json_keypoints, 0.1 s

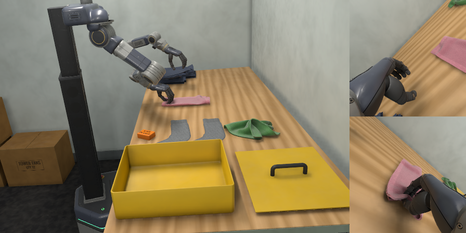R 397 -65 16, 24 -7 -97, 93 -28 25, 5, tips 16 40 122, 21 59 124, 4 60 124, -13 57 122, -28 59 110. L 523 129 159, 15 -8 -99, -86 49 -17, 45, tips 15 -17 124, 21 -77 126, 4 -77 125, -12 -78 122, -28 -79 109. Base. Camera 54 -1817 639, 19 91 -38, 97 -24 -8
{"right": {"points": [367.3, -56.4, 131.8, 385.2, -61.3, 12.6, 408.0, -68.3, 18.9], "thumb": [16.0, 40.1, 121.8], "index": [20.5, 59.1, 124.3], "middle": [4.2, 60.3, 124.2], "ring": [-12.5, 56.9, 121.5], "little": [-28.0, 59.0, 109.6]}, "left": {"points": [505.1, 138.9, 277.5, 494.9, 145.1, 153.7, 550.9, 113.1, 164.8], "thumb": [15.2, -16.6, 124.2], "index": [20.7, -77.0, 125.5], "middle": [4.4, -77.2, 125.3], "ring": [-12.5, -77.5, 121.6], "little": [-28.0, -79.4, 109.4]}, "base": [0.0, 0.0, 0.000]}

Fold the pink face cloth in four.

{"right": {"points": [366.6, -56.2, 129.6, 388.9, -62.6, 11.4, 407.3, -68.2, 16.9], "thumb": [17.0, 52.1, 117.8], "index": [20.2, 51.3, 121.4], "middle": [4.2, 56.3, 123.2], "ring": [-12.5, 56.7, 121.6], "little": [-28.0, 58.0, 109.6]}, "left": {"points": [505.3, 138.7, 277.5, 495.1, 144.9, 153.7, 551.0, 113.0, 164.7], "thumb": [15.3, -16.5, 124.2], "middle": [4.4, -77.3, 125.3], "ring": [-12.4, -77.7, 121.6], "little": [-28.0, -79.6, 109.4]}, "base": [-0.1, 0.0, 0.001]}
